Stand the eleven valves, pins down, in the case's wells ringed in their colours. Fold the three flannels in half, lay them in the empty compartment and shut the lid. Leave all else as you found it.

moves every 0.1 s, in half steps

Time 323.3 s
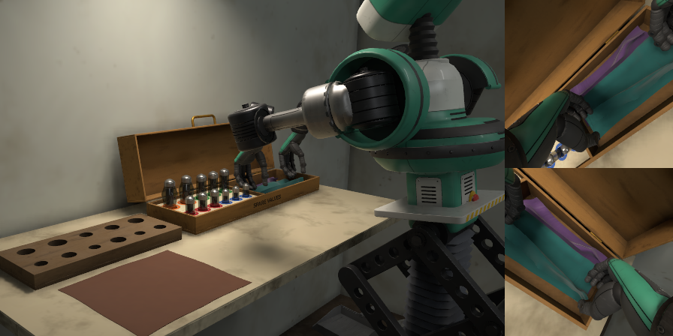C513 R544593662534591475426542553036t515521624i521572625m504572625r487573622l473578610e617502637 L510593618530591471567458438036t515479625i521428625m504428625r488427622l473420610e504539531

Rl500497500 Ll500503500
R500496500 Ll499504500
Ll499504500
Ll500502500
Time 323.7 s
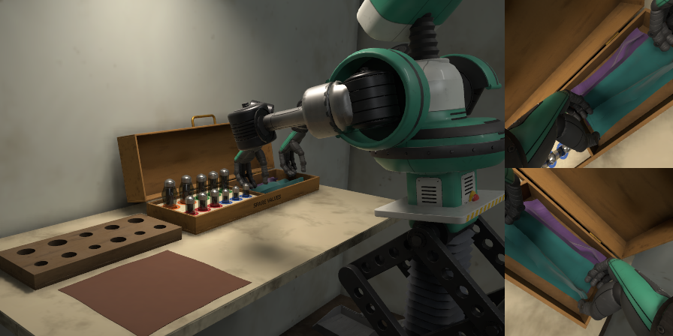C513 R544592662534591475426542553036t515521624i521572625m504572625r487573622l473575610e618502637 L511592618531591471567458438036t515479625i521428625m504428625r488427622l472424610e504539531

hold
hold
R501498498503498502500 L500500500502502501500
R500498497504498505500 L500500503505502503500
R501498496503498507500 L500500503507502505500
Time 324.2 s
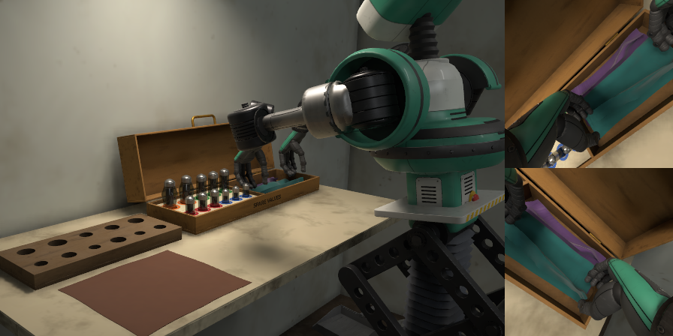C513 R543592662533592477425540553036t515521624i521572625m504572625r487573622l473575610e618501637 L510592618529591472566459437036t515479625i521428625m504428625r488427622l473425610e503539531

R501500496504498508500 L500498503505502506500
R500500497504498508500 L500498503505502506500
R500500497504498508500 L499498504507502505500
R502500497504498508500 L498500503507502505500
